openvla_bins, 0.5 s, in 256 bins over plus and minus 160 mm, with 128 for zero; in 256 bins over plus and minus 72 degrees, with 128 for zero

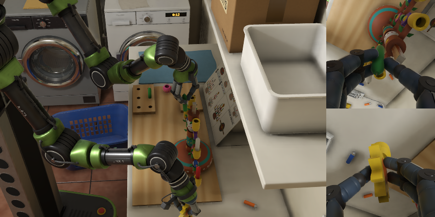R 75 323 1242, 12 67 73, -71 -46 54, 11, tips 0 -15 146, 12 12 146, -12 14 146. L 80 -38 1393, 3 76 64, 86 -35 37, 5, tips 0 11 145, 12 -12 146, -12 -10 146. Base. Camera 1233, 0 -75 -66

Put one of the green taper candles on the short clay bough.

128 128 128 128 128 128 0 128 128 128 128 128 128 128 128 128 150 148 106 129 131 136 0 128 128 128 128 128 128 128 128 128 128 128 128
